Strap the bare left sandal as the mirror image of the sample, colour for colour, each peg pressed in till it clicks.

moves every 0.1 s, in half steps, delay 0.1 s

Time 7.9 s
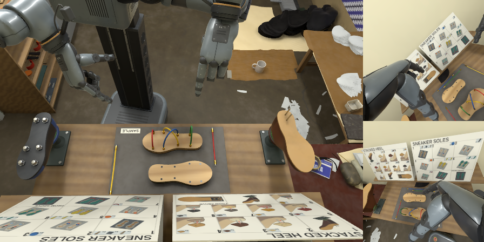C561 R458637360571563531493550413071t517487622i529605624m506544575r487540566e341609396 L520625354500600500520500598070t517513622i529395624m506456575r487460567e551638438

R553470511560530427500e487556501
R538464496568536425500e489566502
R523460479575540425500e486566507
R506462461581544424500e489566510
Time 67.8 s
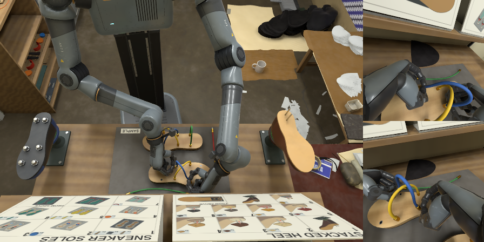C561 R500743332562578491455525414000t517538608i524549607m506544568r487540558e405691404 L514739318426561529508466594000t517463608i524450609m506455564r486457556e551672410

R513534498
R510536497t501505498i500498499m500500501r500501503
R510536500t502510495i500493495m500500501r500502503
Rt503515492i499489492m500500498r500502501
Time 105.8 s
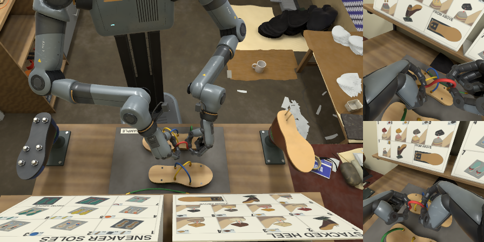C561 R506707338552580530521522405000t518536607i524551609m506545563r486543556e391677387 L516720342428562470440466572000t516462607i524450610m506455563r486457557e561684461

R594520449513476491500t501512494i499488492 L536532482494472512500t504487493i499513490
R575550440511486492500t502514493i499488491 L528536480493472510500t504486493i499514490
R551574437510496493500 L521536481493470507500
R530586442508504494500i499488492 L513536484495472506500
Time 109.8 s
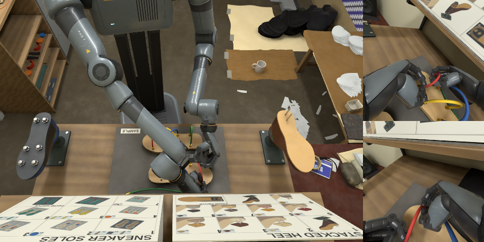C561 R530742317552574543531530410000t517536607i524548607m506545563r486543556e446659381 L525736333439548437421462548000t516461608i524450610m506455563r486457557e534696464

R486522498e486508498
R486524500e490506500
Re494506502
R487524499
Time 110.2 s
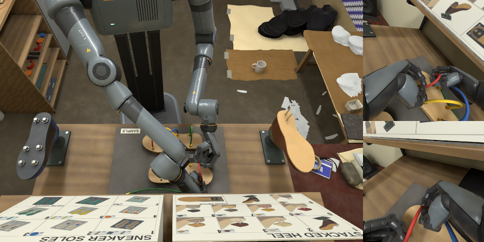C561 R529742317552574543531530410000t517536606i524548606m506545563r486543556e446659381 L525735333439549437420462548000t516461607i524450610m506455563r486457557e534696464

Lt503488494i499513491
Lt502492496i499509494r500500499
Ri499491495 Lt502493497i499507495
R492512499t502512496i499494497m500499502r500500501e465512485
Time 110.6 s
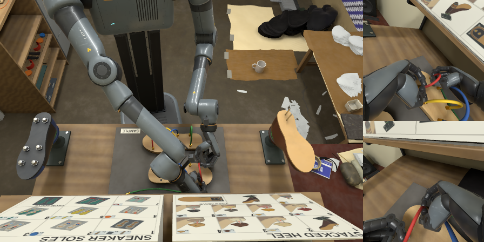C561 R529742317552574542531530410000t517535606i524548606m506545563r486543556e446659381 L525735333439548437421462548000t516462608i524449610m506455563r486457556e534696464

R497500502t501504499i500504501m500499506r500499505e442512473
R501496504t500496501i501512503m500500508r500498507
Rt500494501i501514502m500499510r500499506 Li499508494
Rt501493501i501513502r500499506 Lr500500501
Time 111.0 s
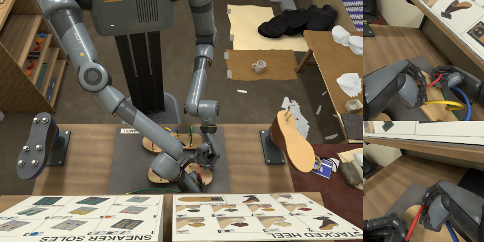C561 R529741317552574543530531410000t516534607i525555608m506544570r487541562e438660377 L525736332439549437421462548000t516462608i524449610m506455563r486457556e534696464

Ri501506500 L502498503i499509494
R501500502t501499500i500501500r500499504 L503500500t503492496
hold
Rt500501500
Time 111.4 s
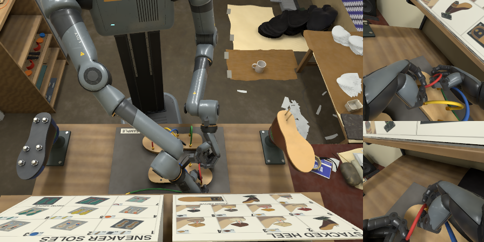C561 R529741318552574543530531410008t517529608i525563609m506543575r487540567e438660377 L526736333439549437421462548000t516462608i524449610m506455563r486457557e534696464

hold
R498500501r500500499 L498500501
R493498497
R490496493
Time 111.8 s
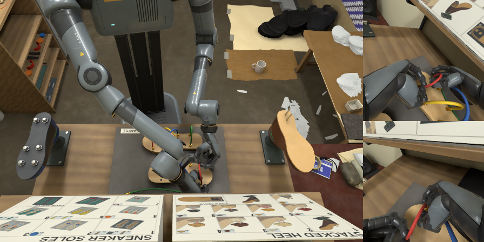C561 R529741318552574543530531410007t517530608i525563609m506543575r487540567e438660377 L526736333439549437421462548000t516462608i524449610m506455563r486457557e534696464

R486494490500502503500
R485490493496502505500
R486482498493500510500
R486476505487502516500
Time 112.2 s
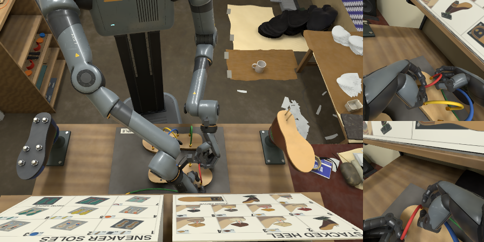C561 R526738316549578540528530409006t517530608i525563609m506543575r487540567e431659373 L526736333439549437421462547000t516462608i524449610m506455563r486457557e534696464

R486468512483504524500
R488460518479504529500
R488450521475504535500e480460475
R486442525470506541500
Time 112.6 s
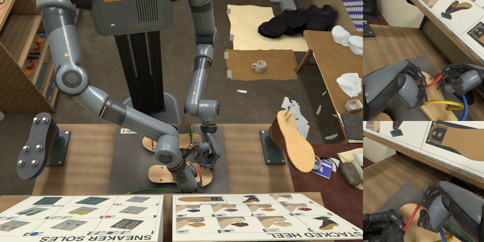C561 R523732318534590527521521405006t517530608i525563609m506543575r487540566e424655369 L526736332439549437421462548000t516462608i524449610m506455563r486457557e534696464

R484438529467508547500
R482434530468510552500
R479438529470510551500e545452495
R477450526476510546500e547460501
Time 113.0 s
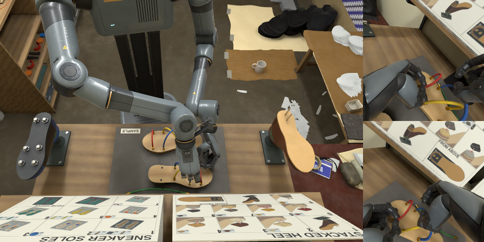C561 R517718323501600502510502401006t517530608i525563609m506543575r487540566e426645365 L526736333439549437421462548000t516462608i524449610m506455563r486457557e534696464

R478472518486510532500
R483496507496508512500
R488506501
hold
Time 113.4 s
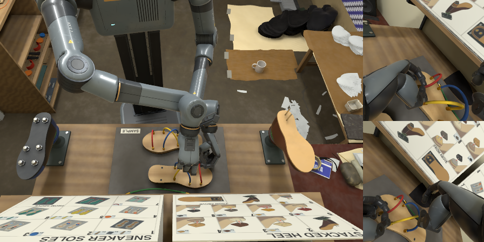C561 R513713326484598493504494400006t517530608i525563609m506543575r487540566e432640365 L526736333439549437421462547000t516462608i524449610m506455563r486457557e534696464

hold
hold
L495504496
L488510494
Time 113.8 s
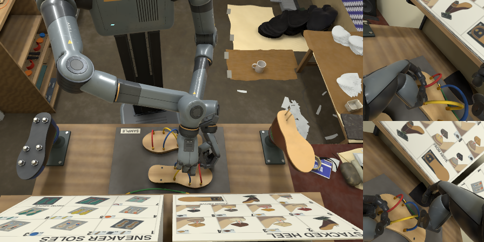C561 R512714326484598493504494400006t517530608i525563609m506543575r487540566e431640365 L526736332439549437421462547000t516462608i524449610m506455563r486457557e534696464

L488510494
L493510497
L497510500
L501510502
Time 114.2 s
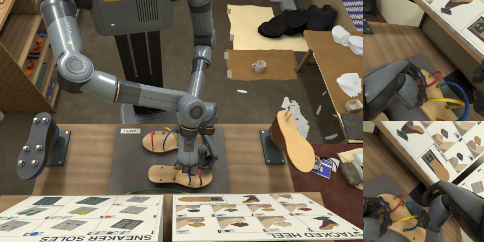C561 R512714326484598494504494400006t517530608i525563609m506543575r487540566e431640365 L524738331439549437421462547000t516462608i524449610m506455563r486457557e532696463

L508508504507500495500
L513506508512500489500i499508494
L516506508514500488500t503491495i500509493e515498497
L517506507514498488500t503489495i499510493e517498496
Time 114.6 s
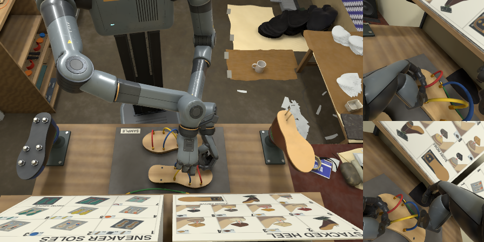C561 R512714326484598494504494400006t517530608i525563609m506543575r487540566e431640365 L525739332442554440419464546000t516462608i524450610m506455563r486457557e533696462

L515508507t503488494i499511492
L508508504t503486493i499512491
L505508504502500499500t504485492i499513490
hold
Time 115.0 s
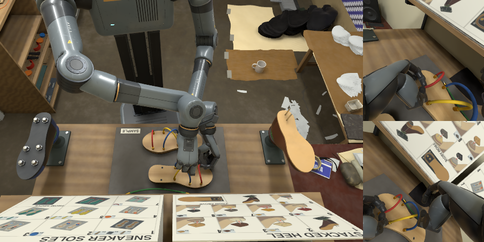C561 R512714326484598494504494400006t517530608i525563609m506543575r487540566e431641365 L526739333444559442417465544000t516462608i524450609m506455563r486457557e535696461

hold
L510510503
L514510502
L511516502
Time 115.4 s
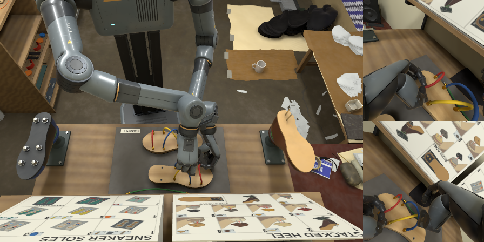C561 R512714326484598494504494400006t517530608i525563609m506543575r487540566e431641365 L527739333444559442417465544000t516462607i524450609m506455563r486457557e535696462

L507520503
L505522504
L506526505
L508528504
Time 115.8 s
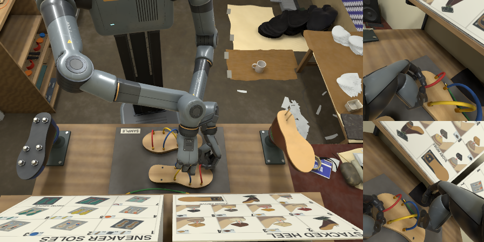C561 R512713326484598493504494400006t517530608i525563609m506543575r487540566e431641365 L528740333444559441417466544000t516462607i524450609m506455563r486457557e535696461

L508524504
L509524509
L510526510504500499500
L510528510
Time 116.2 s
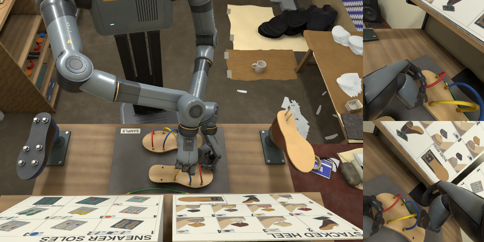C561 R512713326484598493504494400006t517530608i525563609m506543575r487540566e431641365 L528741333444559441417466545000t516463607i524451609m506455563r486457557e535696462

L511528509
L511530509
hold
hold
L506512505t503486494i499510492m500500501
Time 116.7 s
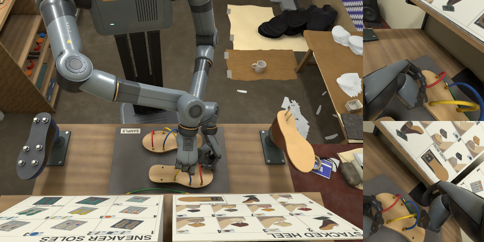C561 R511713326484598493504494400006t517530608i525563609m506543575r487540566e431641365 L528741333444558441417466545000t516463607i524451609m506455563r486457557e535696462

L502496503t502494497i500501496m500501505r500502504
L500494500t502504500i501490499m500499508r500500506
Lt502507501i501487500m500501510r500502509
Lt502509501i501488500
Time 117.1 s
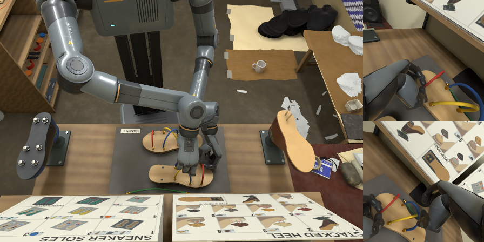C561 R512714326484598494504494400006t517530608i525563609m506543575r487540566e431641365 L528740334445560442417465543000t516464607i525446608m506455569r487458561e535696462

R498500501 Li501493501m500501505
R497502500 L499500498t500502499i500498500m500500502
L499500498
L499500498t500499500i500501500
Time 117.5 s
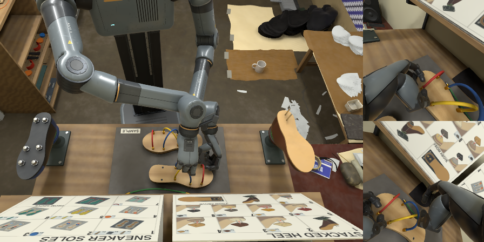C561 R512714326484598494504494400006t517530608i525563609m506543575r487540566e431641365 L528740334445560442417465544007t517471608i525436609m506456575r487459566e535696462

L497500500
R501500502
L500500500
hold
hold
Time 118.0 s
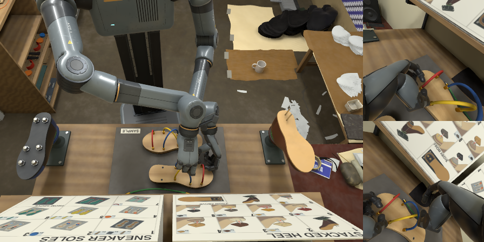C561 R512714326484598494504494400006t517530608i525563609m506543575r487540566e431641365 L528740333444560442417465544006t517470608i525437609m506456575r487459566e535696462

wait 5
L503500505
R497500500 L510496510
R492502499502502496500 L514494517498500501500
R480506497504502492500 L512490524497500502500
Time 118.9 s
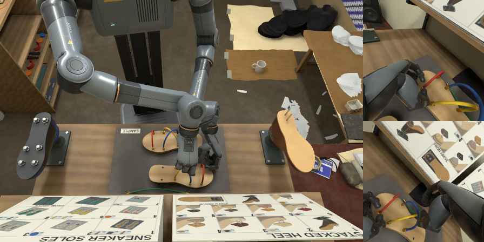C561 R512714326484598494504494400006t517530608i525563609m506543575r487540566e431641365 L529740334444560442417465544006t517470608i525437609m506456575r487459566e536696463

R459516494507504485500 L500474527495504506500
R436524489509506479500e415506487 L485456523493510507500e532486531
R411534485511506478500e391508491 L465444505497520502500
R396542481509504479500e381510501 L448438485502528499500
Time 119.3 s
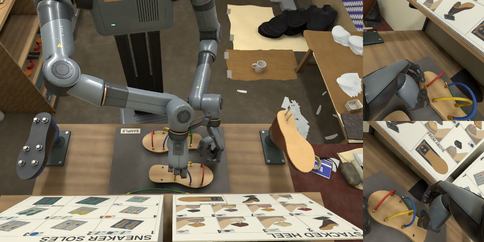C561 R504717325494600499500499400006t517530608i525563609m506543575r487540566e419642363 L529734340440556442420464548006t517470608i525437609m506456575r487459566e539694469

R389548478507504485500e394510509 L443440467504530495500
R386552478504504495500e410506515 L443444457506532491500
R389552478497504507500e433506516 L447450452507532490500
R396550478494502516500e453506513 L448452451508532487500
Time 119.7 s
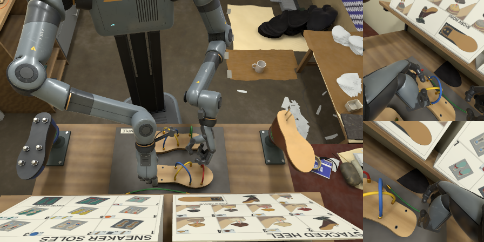C561 R480727320505600504497504400006t517530608i525563609m506543575r487540566e396644364 L516721334431559458431465564006t517470608i525437609m506456575r487459566e550691459

R413548481492500520500e475508510 L454458452505530487500
R430542481491500521500 L460466457505524489500
R455532485493500517500 L472478471504516492500
R479522491495498511500 L486486483501510494500
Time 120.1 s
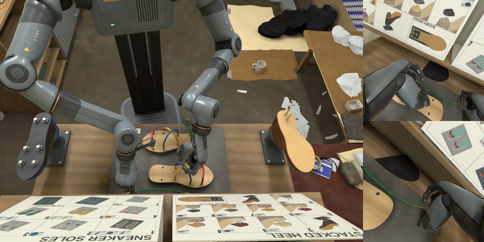C561 R460738315491600498497498400006t517530608i525563609m506543575r487540566e389646367 L505712324430567476443468576006t517470608i525437609m506456575r487459566e554686440

R492512496 L495494493500504497500
R500504500 L499498498
hold
hold
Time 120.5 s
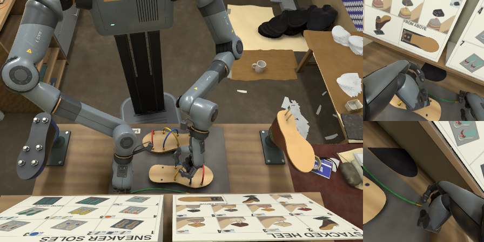C561 R457741313487599496498496400006t517530608i525563609m506543575r487540566e390647367 L504711322431569480446468578006t517470608i525437609m506456575r487459566e555684436

hold
hold
L501500502
hold
L501500502
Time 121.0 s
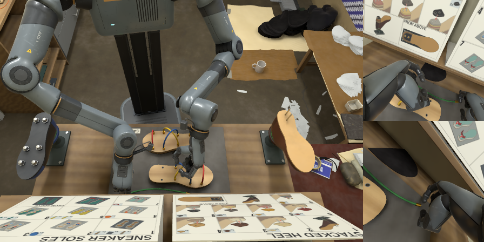C561 R457741313487599496498496400006t517530608i525563609m506543575r487540566e390647367 L504711322431569480446468578006t517470608i525437609m506456575r487459566e554685436

hold
hold
R504510492501502502500
R509520481501504502500
R511528478500506500500 L500500500
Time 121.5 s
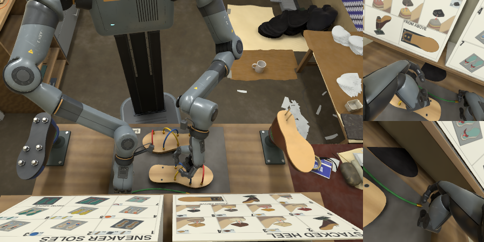C561 R458742312486599497497496400006t517530608i525563609m506543575r487540566e391648367 L504711322431569480446469578006t517470608i525437609m506456575r487459566e555685436

R511532478
R508528487500502500500
R500522497
R498516501e507506500
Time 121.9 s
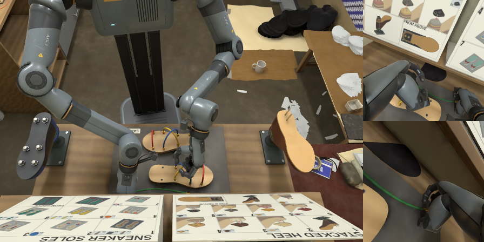C561 R460749308486599497494496400006t517530608i525563609m506543575r487540566e397653367 L504711322431569480446468578006t517470608i525437609m506456575r487459566e555685436

R500510500e506502498
R502504499e503500500
hold
hold
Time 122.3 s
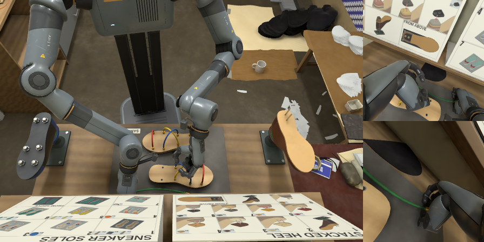C561 R460751308486599497494496400006t517530608i525563609m506543575r487540566e399654367 L504711322431569480446469578006t517470608i525437609m506456575r487459566e555685436

hold
Rt501502500i500497500
R498500501t500504500i499495500
hold
R500500500t500503500i500495500
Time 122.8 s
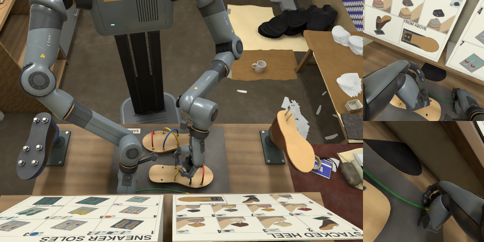C561 R460751308486599497494496400004t517532607i525560609m506543575r487540566e399654367 L504711322431569480446469578006t517470608i525437609m506456575r487459566e555685436

Rt500503500i499495500
hold
Rt500503500i499495500
Rt500504500i499495500
